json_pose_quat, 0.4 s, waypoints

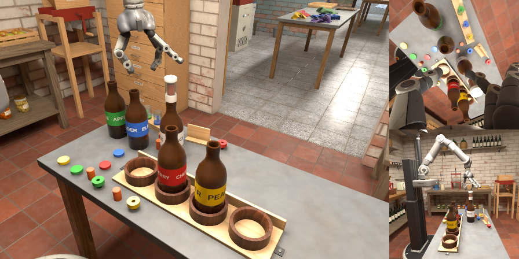R 572 -22 324, 5 -3 -100, 84 -53 6, 52, tips 0 -39 176, 30 122 159, 0 37 178, -30 122 159. Camera -15 -685 612, 68 51 -52, 61 -79 3
{"arm": {"position": [0.572, -0.022, 0.324], "rotation": [0.027, 0.875, 0.483, 0.013], "gripper": 0.052, "thumb": [0.000, -0.039, 0.176], "index": [0.030, 0.122, 0.159], "middle": [0.000, 0.037, 0.178], "ring": [-0.030, 0.122, 0.159]}}

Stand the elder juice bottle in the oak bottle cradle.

{"arm": {"position": [0.567, 0.026, 0.261], "rotation": [0.026, 0.875, 0.482, 0.015], "index": [0.030, 0.125, 0.157], "ring": [-0.030, 0.125, 0.157]}}
